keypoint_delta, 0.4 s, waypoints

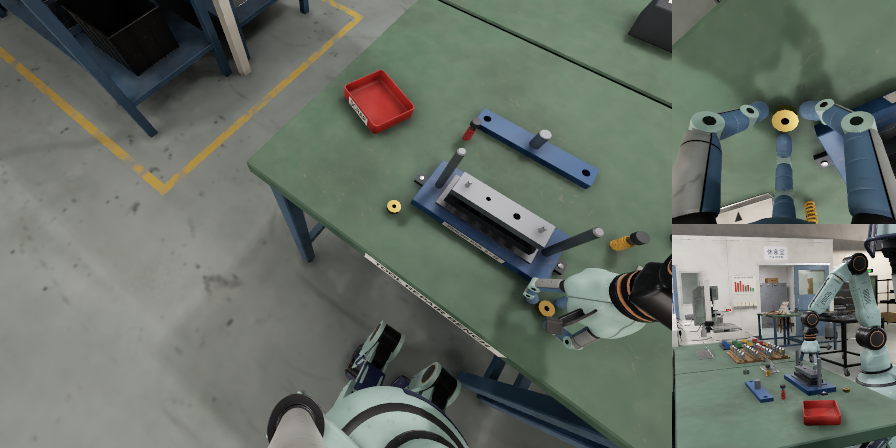R 372 516 42, 0 100 -1, 16 1 99, 37, tips 0 -27 147, 23 13 146, -23 13 146. Base. Camera 534, 0 93 36, 100 0 0

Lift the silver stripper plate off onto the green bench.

R493418517490499489513499512t500488500i510506500m489506500 B500500500
